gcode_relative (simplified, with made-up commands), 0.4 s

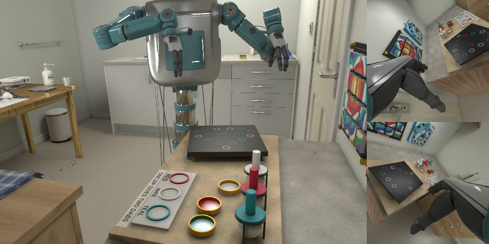R 467 -72 274, 0 0 -100, 100 0 0, 96, tips 15 -12 123, 21 106 124, 4 106 125. L 454 338 268, 0 0 -100, -100 0 0, 96, tips 15 12 123, 21 -106 124, 4 -106 125. Base. Camera 1574 -160 432, -94 9 -32, 11 99 -4

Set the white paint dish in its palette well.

M100 (base) 5.4 -78.3 9.8
